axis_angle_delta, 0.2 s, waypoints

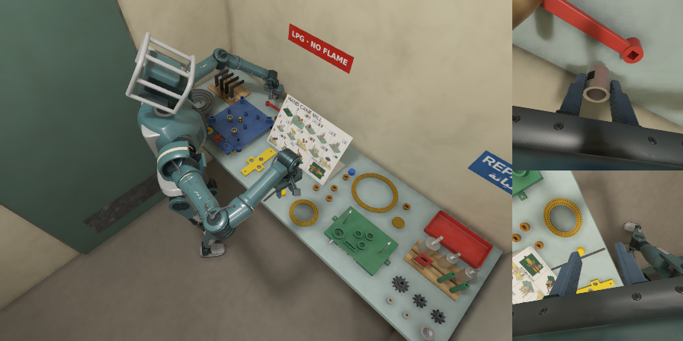R 415 -379 1173, 0 0 -100, -95 -33 0, 46. L 603 437 909, 21 28 -94, -79 62 0, 32. Base. Camera 201 -904 2153, 11 55 -83, 98 -22 -2

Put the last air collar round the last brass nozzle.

right position: 0.0 0.0 0.0
left position: -4.4 -2.5 2.5; rotation: 0.00 0.00 1.00 7.5; gripper: 2.9
base: 0.0 0.0 0.0
